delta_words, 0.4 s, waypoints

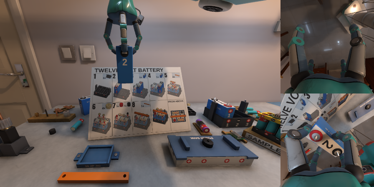R -50 -41 314, 0 100 0, 17 0 -99, 103, tips 0 -55 122, 24 0 122, 0 61 123, -24 0 122. L -464 -8 -106, 1 100 0, 80 -1 61, 126, tips 0 73 123, 73 0 123, 0 -73 123, -73 0 123. Base. Head -37 17. Camera 277, 0 30 96, 100 0 0

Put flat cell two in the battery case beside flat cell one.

R right 136 up 26 away 49 cw 2 close 14t500549485i455500460m500434479r545500461 L near 1 tipaway 0 B500500500 E501500
